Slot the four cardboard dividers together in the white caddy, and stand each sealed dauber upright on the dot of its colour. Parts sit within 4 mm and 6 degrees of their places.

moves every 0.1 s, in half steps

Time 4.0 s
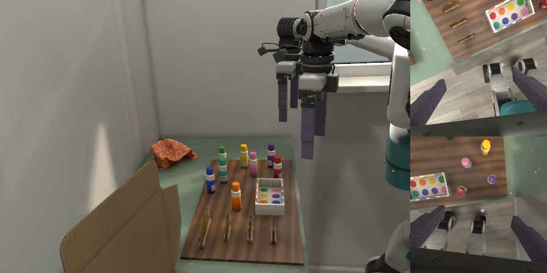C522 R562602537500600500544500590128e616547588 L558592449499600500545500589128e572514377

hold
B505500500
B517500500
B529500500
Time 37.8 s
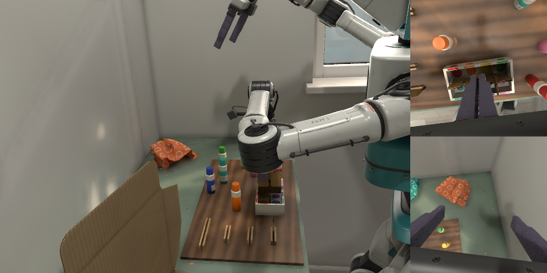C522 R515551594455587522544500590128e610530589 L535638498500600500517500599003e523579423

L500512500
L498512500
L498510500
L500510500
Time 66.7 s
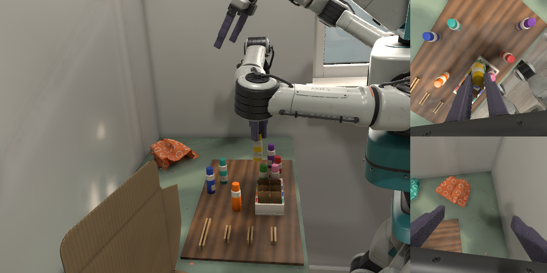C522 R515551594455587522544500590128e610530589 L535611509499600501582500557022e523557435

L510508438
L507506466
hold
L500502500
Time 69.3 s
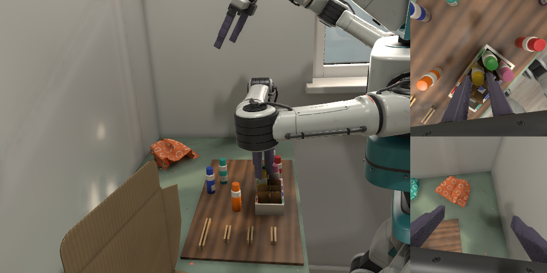C522 R515551594455587522544500590128e610530589 L536636501501600500582499557030e522569426

L502438508500500500515
L512442543
L525466579500500500500
L530486597
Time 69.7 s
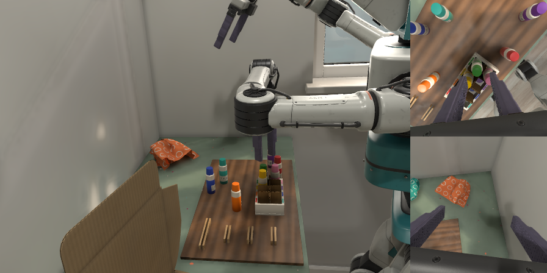C522 R515551594455587522544500590128e610530589 L540626513501600500582499557045e523564436

L530496603
L530500605
L532504605502500502500
L532510605
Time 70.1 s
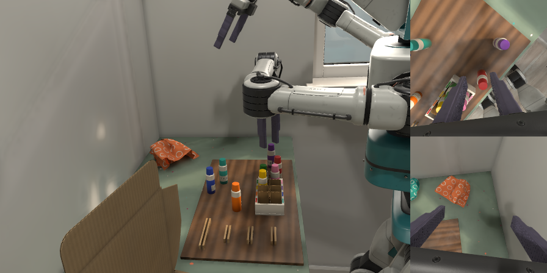C522 R515551594455587522544500590128e609530589 L547626535501600499582500557045e529563459

L528514601
L523520583
L516524561
L507518532
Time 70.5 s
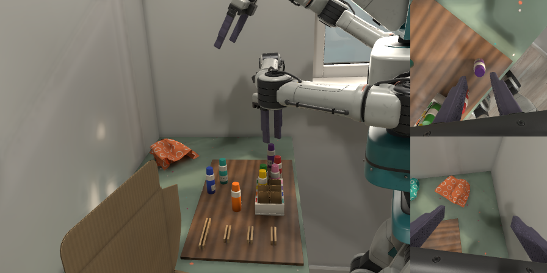C522 R515551594455587522544500590128e610530589 L551630551501600499582500557045e540565476

hold
hold
hold
L500522500
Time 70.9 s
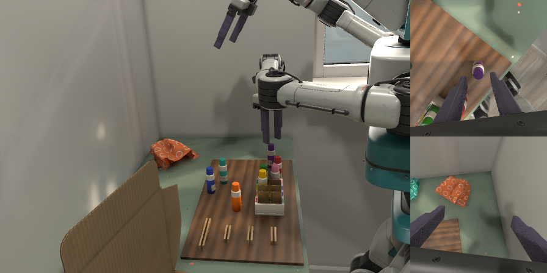C522 R515551594455587522544500590128e610530589 L551630552500600500582500557045e541565477

L500542500
L500540500
L500526500
L500512500
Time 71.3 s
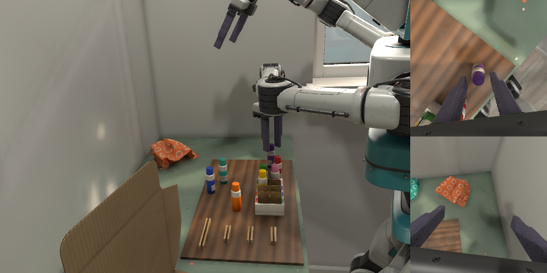C522 R515551594455587522544500590128e610530589 L551638552500600500582500557045e541569477

hold
hold
L500500500500500500474
hold
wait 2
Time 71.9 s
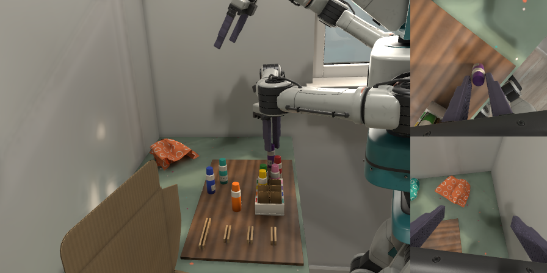C522 R515551594455587522544500590128e610530589 L551638552500600500582500557022e541569477

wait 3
L500500500500500500496
hold
hold
L500470498
L500438494
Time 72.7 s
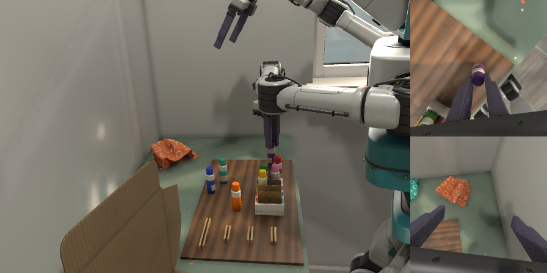C522 R515551594455587522544500590128e610530589 L551634552500600500582500557022e540568477

L497416480
L495410464
L494416444
L493430430
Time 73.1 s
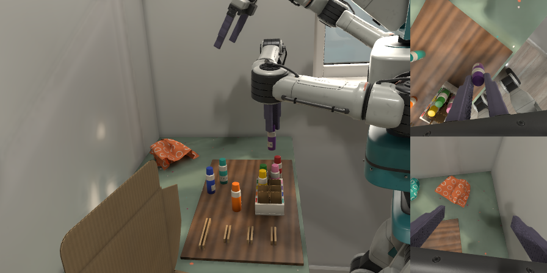C522 R515551594455587522544500590128e610530589 L550616542500600501582500558022e535558470

L489448416
L490464406
L488484401
L488496399
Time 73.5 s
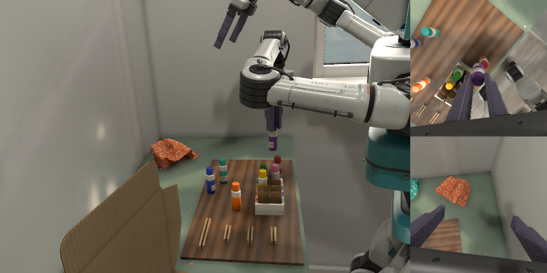C522 R515551594455587522544500590128e610530589 L548609521499600501582500557022e527555452

L488506397
L490510400
L491514418
L494518440
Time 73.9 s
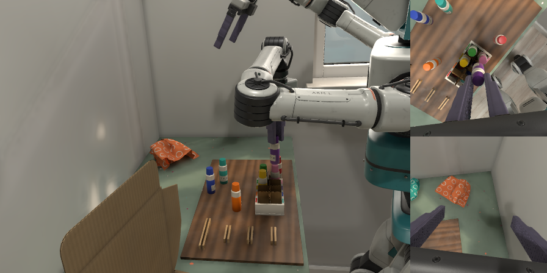C522 R515551594455587522544500590128e610530589 L546611504500600501582500558022e523558432

L497514468
hold
hold
L500500500
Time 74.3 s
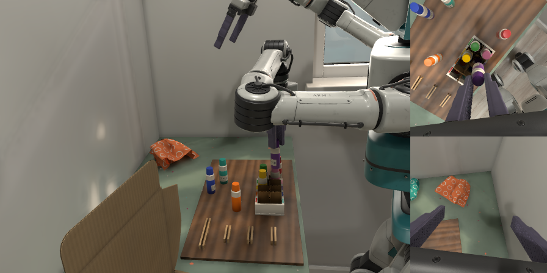C522 R515551594455587522544500590128e610530589 L545612500500600500582500558022e522559429

L500504500
L500526500
L500552500
L498574500500500502500
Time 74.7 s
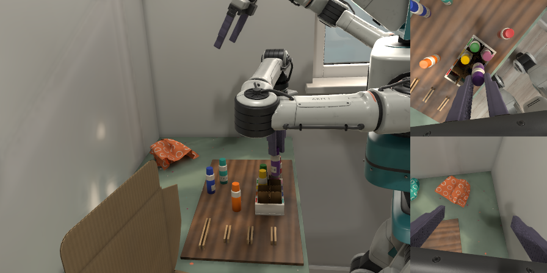C522 R515551594455587522544500590128e610530589 L545620499500600500582500558022e522562428

L498584498
L500574500
L500556500500500500500
L500536500
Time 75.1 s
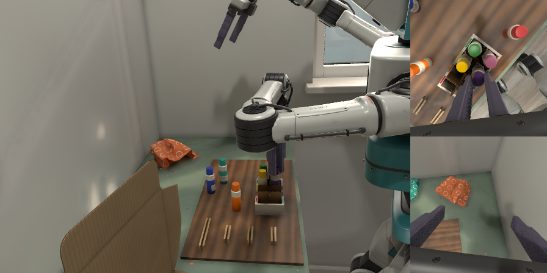C522 R515551594455587522544500590128e610530589 L545635499499600499582501558022e522570428

L500520500500500500510
L500510500500500500508
L500502500
hold
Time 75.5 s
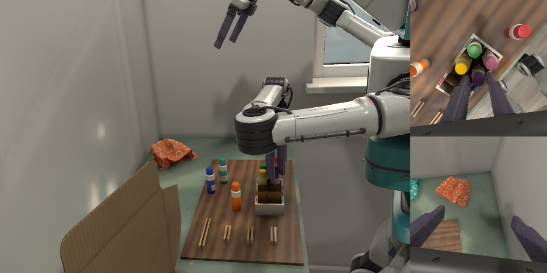C522 R515551594455587522544500590128e610530589 L545637499499600499582501557032e522572428

hold
hold
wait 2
L500468500
L496438500500500500514e498464500
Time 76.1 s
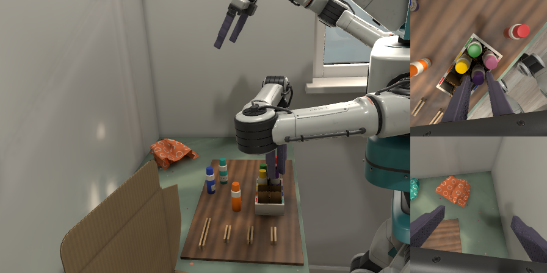C522 R515551594455587522544500590128e610530589 L545636499499600499582501558030e522570428

L472430489e497458482
L443438478
L421460467500500498500
L409484462
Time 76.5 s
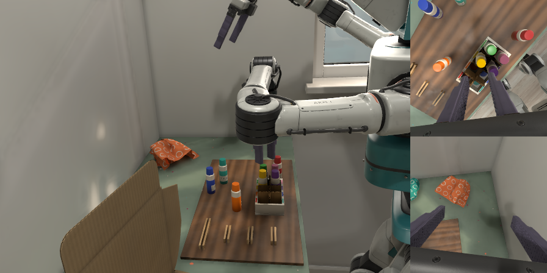C522 R515551594455587522544500590128e610531589 L534621495500600500582500558044e522564421

L408510460
L413528465
L437542473
L463546484
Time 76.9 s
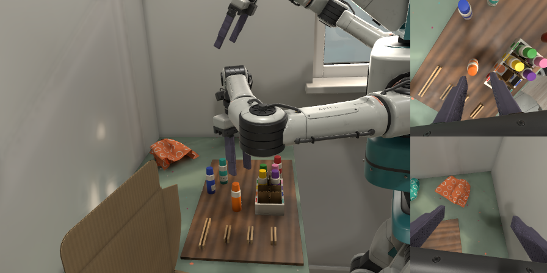C522 R515551594455587522544500590128e610530589 L516626487501600500582500557044e523566413

L484530493
hold
L500500500
hold
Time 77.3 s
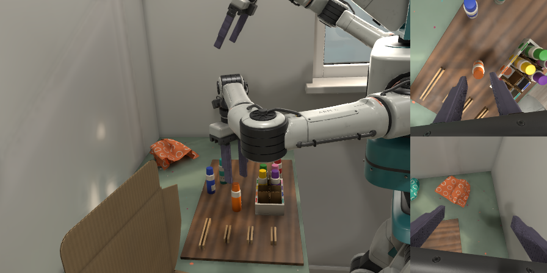C522 R515551594455587522544500590128e610530589 L514630487500600500582500557044e523568412

L500504500
L502522500
L502540500
L500540498
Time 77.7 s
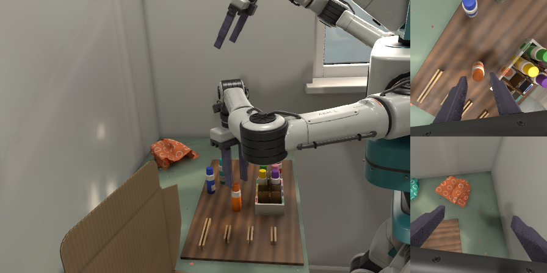C522 R515551594455587522544500590128e610530589 L514633487500600500582500557044e524570412

L500526500
L500512500
hold
hold
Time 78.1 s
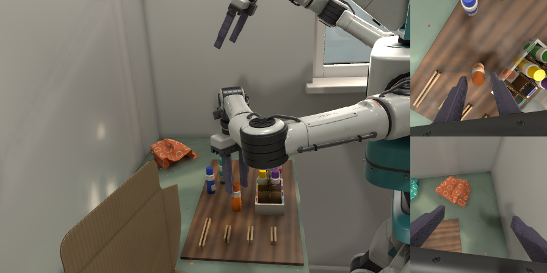C522 R515551594455587522544500590128e610530589 L514638487500600500582500557044e524572412

L500500500500500500474
hold
hold
hold
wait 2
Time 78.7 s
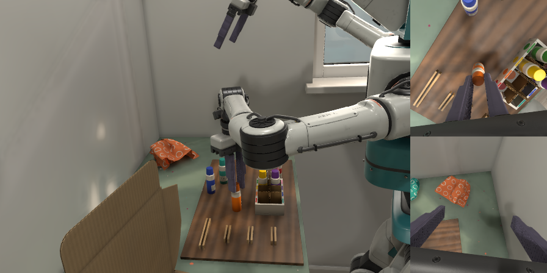C522 R515551594455587522544500590128e610530589 L514638486500600500582500557022e524572412

hold
hold
L500474500
L502446502
L508426502
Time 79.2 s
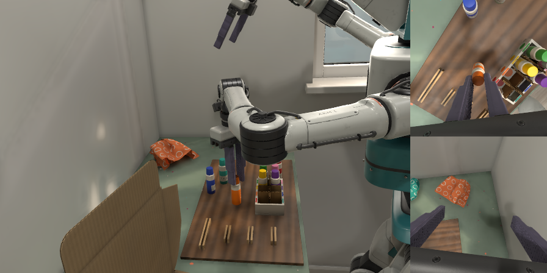C522 R515551594455587522544500590128e610530589 L515631487500600500582500558022e524569412

L516416505
L526414507
L540422512e500458510
L557448516500500498500
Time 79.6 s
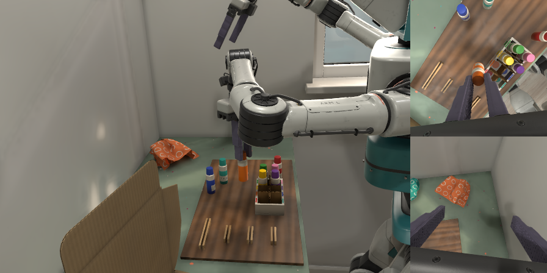C522 R515552594455587522544500590128e609531589 L522613489499600500582501558022e523561414

L571474519
L565494517
L550506512
L526506507
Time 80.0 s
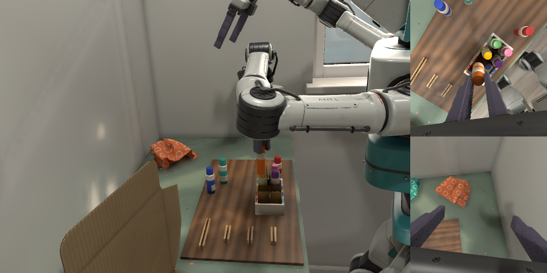C522 R515551594455587522544500590128e609531589 L534612492500600500582500558022e523559418

L508502502
hold
hold
L500526500
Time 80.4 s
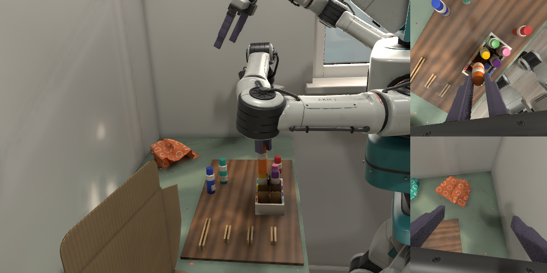C522 R515551594455587522544500590128e609531589 L535613492500600500582500558022e523559419

L500556500
L498578498
L498584498500500502500
L500574500
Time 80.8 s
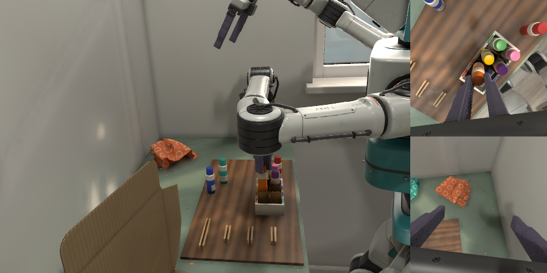C522 R515551594455587522544500590128e609531589 L535630492500600500582500558022e523567418

L500556500
L500536500
L500520500500500500510
L500508500500500500508
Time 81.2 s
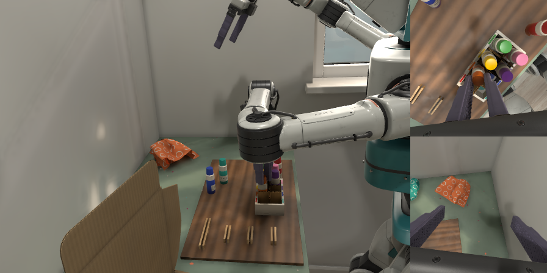C522 R515551594455587522544500590128e609531589 L535637492500600500582500557022e523571417

hold
hold
hold
hold
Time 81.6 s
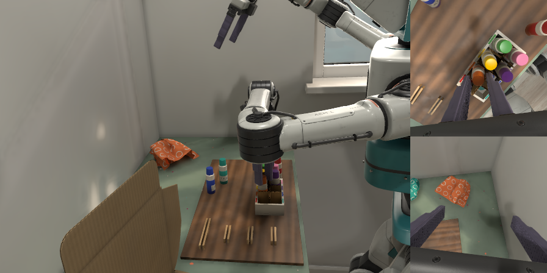C522 R515551594455587522544500590128e609531589 L535637492500600500582500557030e523571417

hold
hold
L500470500
L496438502500500500515
L475426515
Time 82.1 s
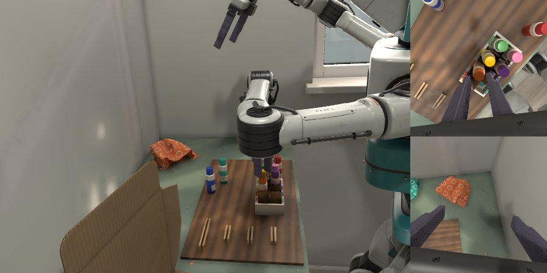C522 R515551594455587522544500590128e609531589 L534630492500600500582500558030e523568417

L451434530
L430460543
L416488551e498486548
Re504492506 L410502552e500490552
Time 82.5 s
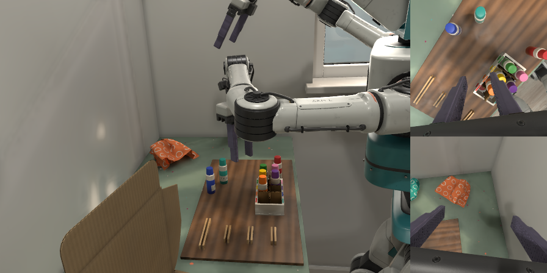C522 R515551594455587522544500590128e610530589 L517620502501600499582500558045e522563426

L410508552502500502500
L410520552
L414530549
L438542538
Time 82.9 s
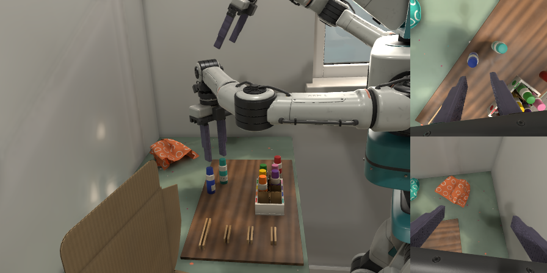C522 R515551594455587522544500590128e610530590 L499625513501600500582499558045e523564440

L461546522
L480530511
L492512504
hold
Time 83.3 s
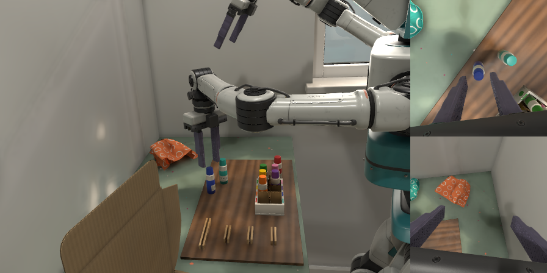C522 R515551594455587522544500590128e610530590 L496630515500600500582500557045e524566445

hold
L502522498
L504542496
L502540496
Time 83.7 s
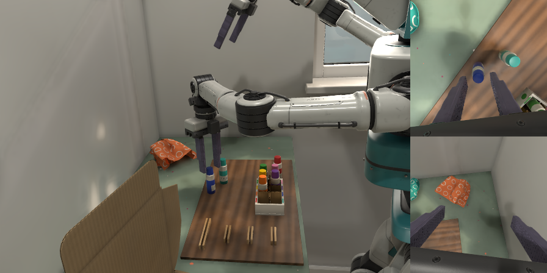C522 R515551594455587522544500590128e610530590 L496636514500600500582500557045e524568444

L500524500
L500510500
hold
hold
L500500500500500500474
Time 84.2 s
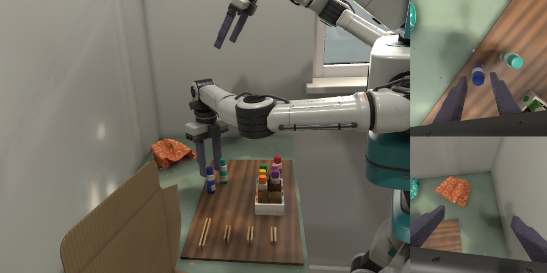C522 R515551594455587522544500590128e610530590 L496638514500600500582500557045e524570444

hold
hold
hold
hold
hold
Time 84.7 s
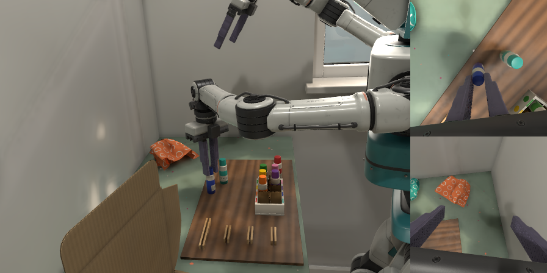C522 R515551594455587522544500590128e610530590 L496638514500600500582500557022e524570444

L502472500500500500496
L508440496
L520420491
L535416481
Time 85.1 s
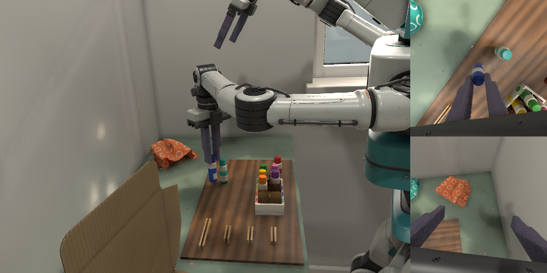C522 R515551594455587522544500590128e610530590 L499625513499600500582501558022e524565442

L551422474
L565434467
L578452461
L584468457
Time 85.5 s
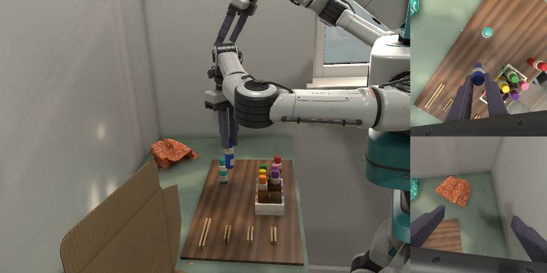C522 R515551594455587522544500590128e610530590 L514612505499600500582501558022e522559432

L588484455
L590496454
L592504454
L590504456
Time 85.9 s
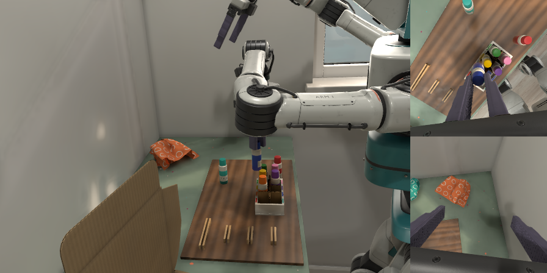C522 R515551594455587522544500590128e610530590 L534611495498600501582501558022e522559422

L576506463
L557508472e502496488
L531506487
L510502496
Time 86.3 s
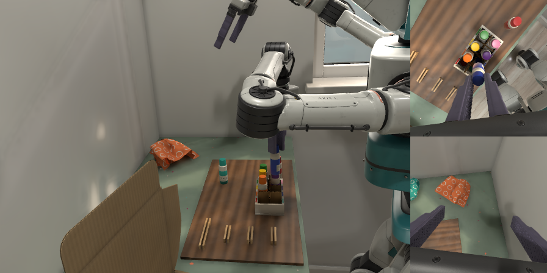C522 R515551594455587522544500590128e610530589 L544612490499600500582500558022e523559419

hold
hold
L500526500
L500556500
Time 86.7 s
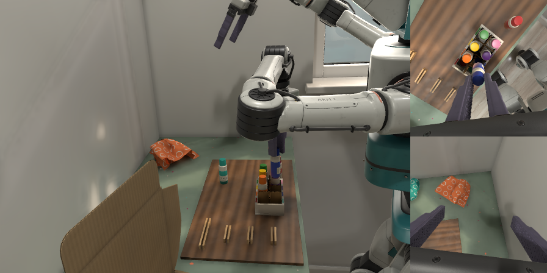C522 R515551594455587522544500590128e610530589 L544616490500600500582500558022e523560419

L498576500
L498584500
L500574500
L502556500
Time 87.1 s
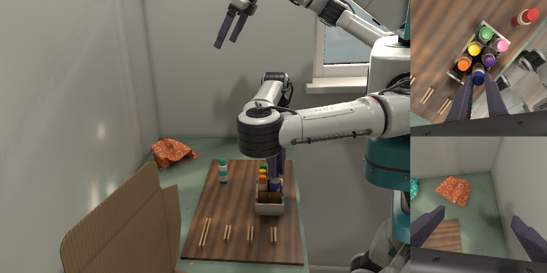C522 R515551594455587522544500590128e610530589 L543631490500600500582500558022e523569418

L502536500
L500520500500500500510
L500508498500500500508
L500502500
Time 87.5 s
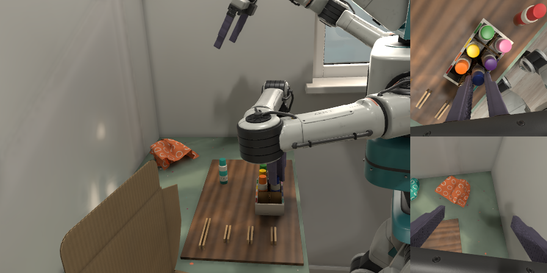C522 R515551594455587522544500590128e610530589 L544637490500600500582500557031e523572417

hold
hold
hold
hold
hold
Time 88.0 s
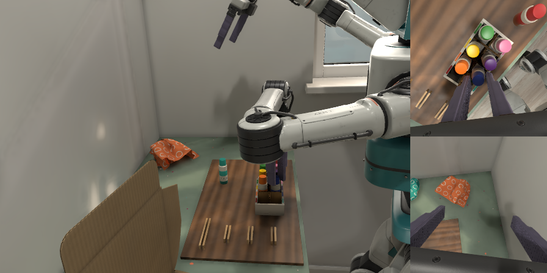C522 R515551594455587522544500590128e610530589 L544637490500600500582500557030e523572417

L500468500
L500438506500500500515
L509436536
L515450569
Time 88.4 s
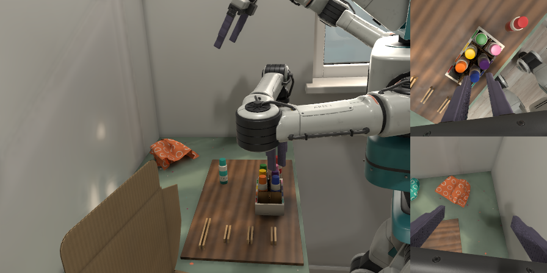C522 R515551593455587522544500590128e610530589 L544627494500600501582500558030e522567421

L520472591e502478598
L524494599e510484604
L524510601
L522520595
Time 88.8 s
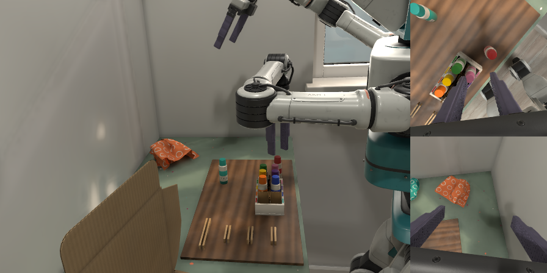C522 R515551594455587522544500590128e610530589 L550624517500600500582500557045e524564444

L515532573
L510536548
L505524524
L502510506
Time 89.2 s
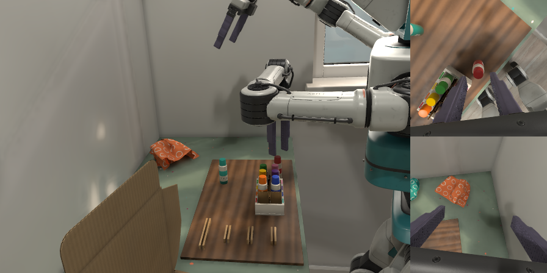C522 R515551594455587522544500590128e610530589 L552630526500600500582500557045e527566455

hold
hold
L500522500
L500542500
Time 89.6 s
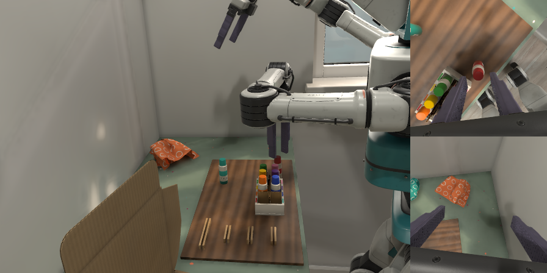C522 R515551594455587522544500590128e610530589 L552632526500600500582500557045e527568454

L500540500
L500524500
L500512500
hold
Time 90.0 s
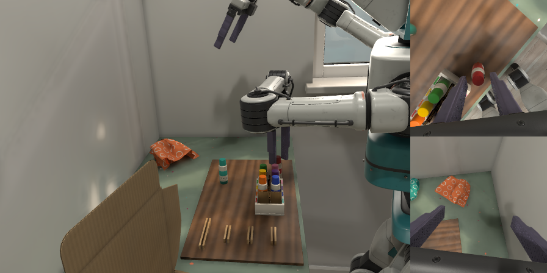C522 R515551594455587522544500590128e610530589 L552638526500600500582500557045e527571454

hold
L500500500500500500474
hold
hold
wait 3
